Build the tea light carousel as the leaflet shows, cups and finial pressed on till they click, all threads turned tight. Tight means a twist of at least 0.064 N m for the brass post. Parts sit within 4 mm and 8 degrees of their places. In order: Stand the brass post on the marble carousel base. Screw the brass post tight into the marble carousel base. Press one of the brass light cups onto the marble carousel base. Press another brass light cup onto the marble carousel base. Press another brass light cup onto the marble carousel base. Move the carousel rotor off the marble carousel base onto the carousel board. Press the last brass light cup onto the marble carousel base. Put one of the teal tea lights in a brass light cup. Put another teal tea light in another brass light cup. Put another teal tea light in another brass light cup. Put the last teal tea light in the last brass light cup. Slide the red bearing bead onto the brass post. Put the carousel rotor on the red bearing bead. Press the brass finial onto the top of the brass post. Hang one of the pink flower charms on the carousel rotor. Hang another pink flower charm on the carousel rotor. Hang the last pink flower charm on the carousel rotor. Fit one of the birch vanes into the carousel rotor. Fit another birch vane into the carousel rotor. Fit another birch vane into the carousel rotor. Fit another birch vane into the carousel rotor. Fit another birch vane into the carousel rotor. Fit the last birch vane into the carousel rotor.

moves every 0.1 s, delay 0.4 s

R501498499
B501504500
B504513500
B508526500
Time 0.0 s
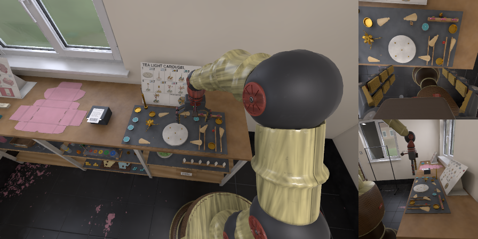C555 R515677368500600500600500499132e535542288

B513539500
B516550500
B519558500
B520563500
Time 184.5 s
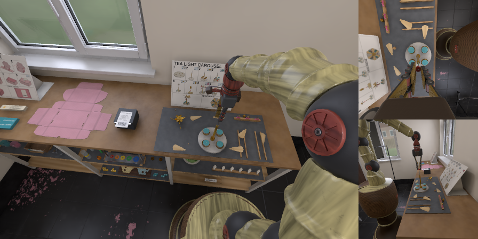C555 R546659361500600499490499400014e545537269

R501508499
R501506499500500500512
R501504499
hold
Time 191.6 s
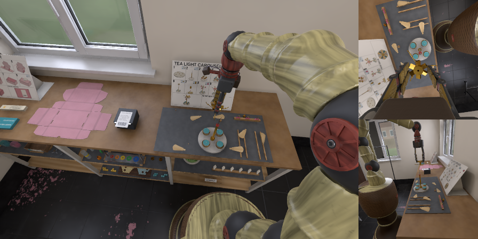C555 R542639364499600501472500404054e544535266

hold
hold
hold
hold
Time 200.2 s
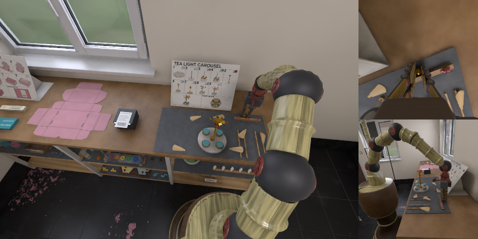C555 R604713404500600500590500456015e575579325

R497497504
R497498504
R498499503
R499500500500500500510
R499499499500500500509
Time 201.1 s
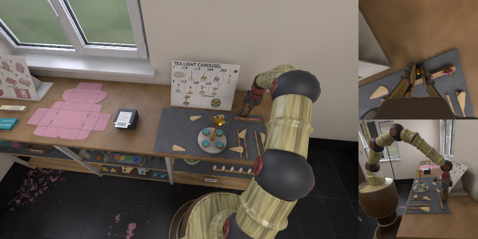C555 R604713406500600500590500456015e574580326

hold
R500498499
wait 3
R498498496
R496498494500500500476
R497498494
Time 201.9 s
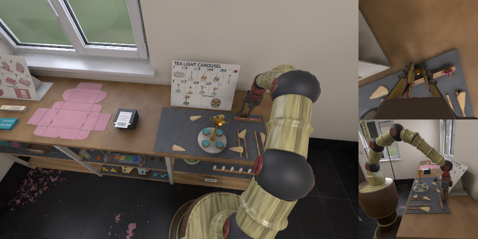C555 R604713406500600500590500456024e574580327

hold
hold
hold
R499498499
hold
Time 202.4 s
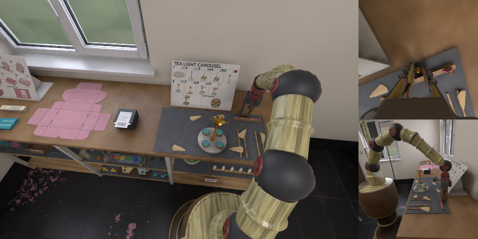C555 R603713405500600500590500456024e574580326

hold
hold
hold
R499489499
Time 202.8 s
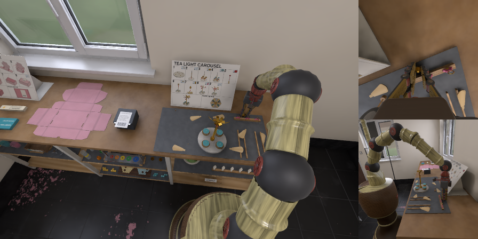C555 R603713405500600500590500456015e574580326

R498478498
R491462494
R482453487
R470449479
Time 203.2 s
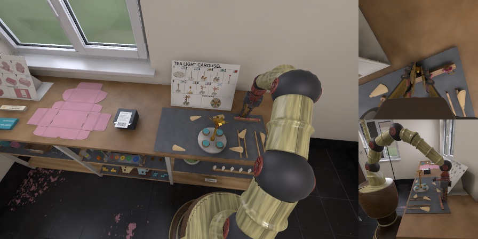C555 R603713405500600500590500456014e574579326

R460452472
R454455468
R454456468
R454456468
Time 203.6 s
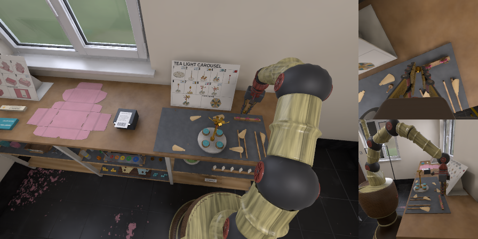C555 R599698402500600501590500456014e571571320

R455456468499500501500
R455455468
R455456467
R456457469
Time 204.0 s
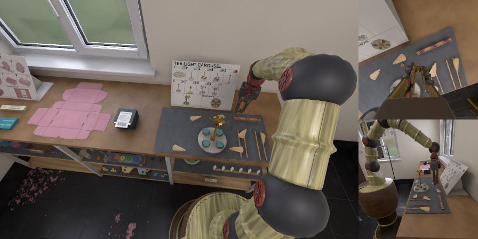C555 R582680390501600501590500456014e561555305

R459459471
R465465475
R472474479
R482486486
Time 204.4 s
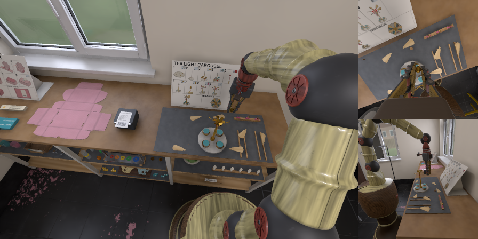C555 R564663378501600501590500456014e552544288

R491495493
hold
R500500499
hold
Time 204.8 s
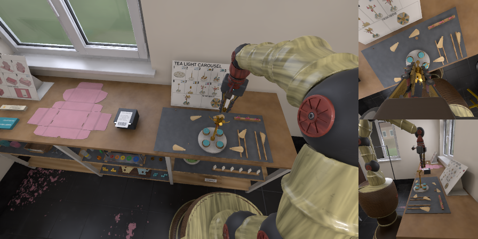C555 R551651369501600501590500456014e547538274

hold
R501498498
hold
hold
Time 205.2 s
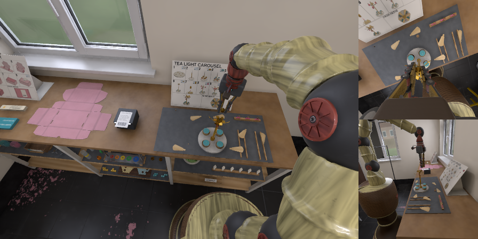C555 R549651368500600500590500456014e546537272

hold
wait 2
R502498499
hold
R502499499
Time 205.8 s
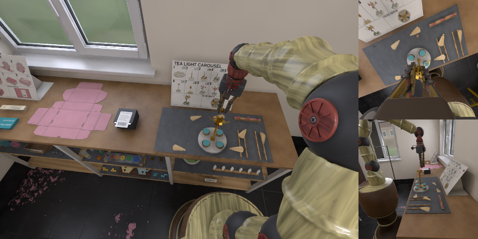C555 R549651368500600500590500456014e546537272

hold
hold
R501498498
R500498495
R497499490
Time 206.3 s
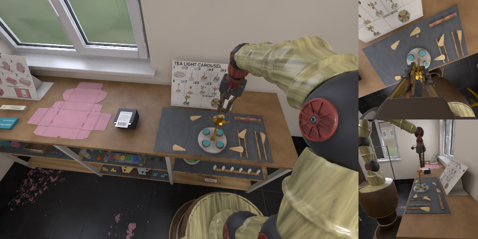C555 R550651368500600500590500456014e546537272

R494500484
R492501480
R493502482
R496504489
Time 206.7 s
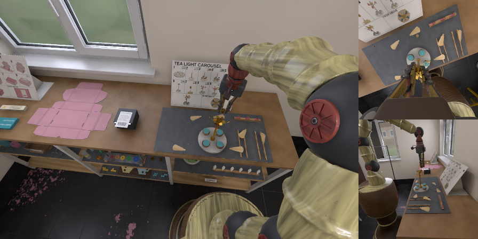C555 R550651367500600500590500456014e546537272

R499504496
R501503499
hold
hold
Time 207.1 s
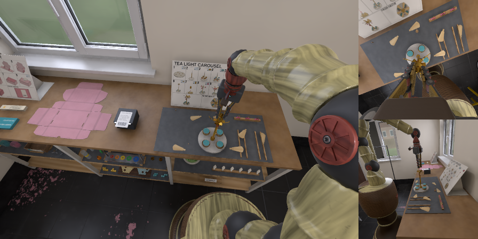C555 R547652361500600501590500456014e545536267

hold
R501498499
hold
R501501500
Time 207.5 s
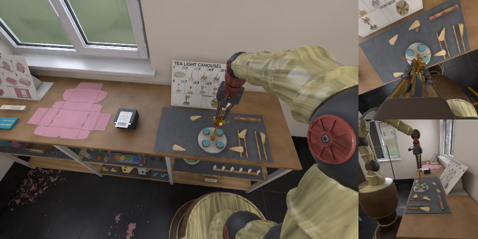C555 R546654360500600500590500456014e545536266

R501503499
R501504499
R501503499
hold
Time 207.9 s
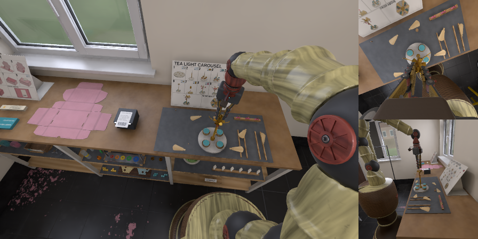C555 R546654360500600500590500456014e545536267

hold
hold
R501499499
R501500499
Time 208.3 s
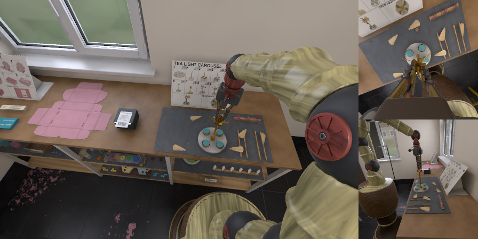C555 R546656360500600500590500456014e545537267

R501503498
R501504498
R501505498
R501507498
hold
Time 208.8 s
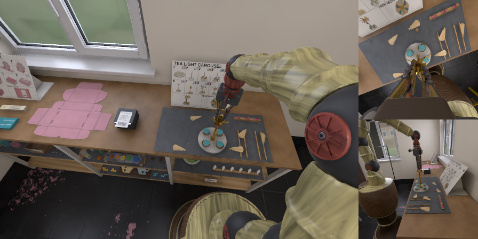C555 R546656360500600500590500456014e545537268

hold
R501503498
R501500499
R501499499
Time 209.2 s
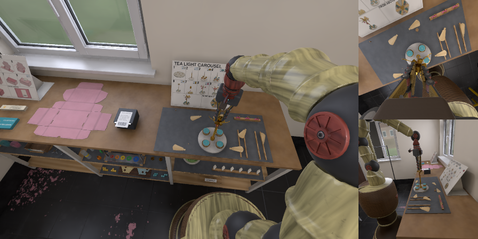C555 R547657361500600501590500456014e545537269

hold
hold
R501499499500500500514
hold
hold
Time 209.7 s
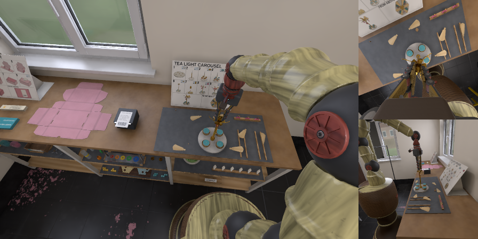C555 R547657361500600500590500456014e545537268

hold
hold
hold
R501493498
R501484498
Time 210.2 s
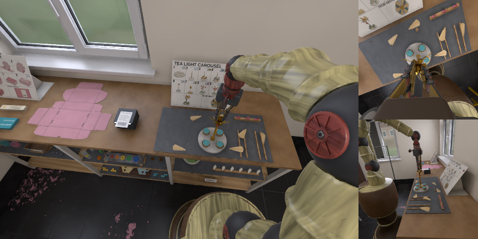C555 R547657360500600500590500456018e545537268

R508475505500499500500
R521471517500496500500
R535483528500494500500
R543507536500493500500
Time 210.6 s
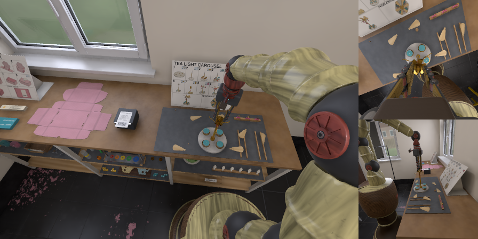C555 R547656360500600500590500456028e545537268

R544531536500492500500
R541543534500492500500
R538547531501492499500
R537548529501492499500
